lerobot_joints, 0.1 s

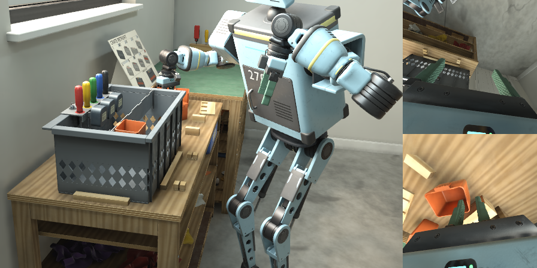R joints -31 47 52 124 64 -97 76, 195 -552 108, -2 -1 -100, 98 19 -2, 26. L joints 101 60 -48 133 -79 107 -146, 368 249 365, 16 -13 -98, 63 78 0, 110. Torso joints 443. Base. Camera 1262 1123 703, -57 -74 -36, -81 59 5
{"right_j1.pos": -31.3, "right_j2.pos": 46.6, "right_j3.pos": 52.1, "right_j4.pos": 124.2, "right_j5.pos": 64.2, "right_j6.pos": -96.7, "right_j7.pos": 76.4, "right_grip.pos": 24, "left_j1.pos": 100.6, "left_j2.pos": 59.9, "left_j3.pos": -47.8, "left_j4.pos": 133.0, "left_j5.pos": -78.9, "left_j6.pos": 107.4, "left_j7.pos": -146.2, "left_grip.pos": 100, "t1.pos": 442.8, "forward.pos": 0.0, "left.pos": 0.0, "turn_left.pos": 0.0}

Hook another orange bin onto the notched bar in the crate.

{"right_j1.pos": -31.3, "right_j2.pos": 46.2, "right_j3.pos": 51.3, "right_j4.pos": 123.6, "right_j5.pos": 63.6, "right_j6.pos": -95.8, "right_j7.pos": 75.8, "right_grip.pos": 24, "left_j1.pos": 100.6, "left_j2.pos": 59.9, "left_j3.pos": -47.8, "left_j4.pos": 133.0, "left_j5.pos": -78.9, "left_j6.pos": 107.4, "left_j7.pos": -146.2, "left_grip.pos": 100, "t1.pos": 442.8, "forward.pos": 0.1, "left.pos": 0.0, "turn_left.pos": 0.0}
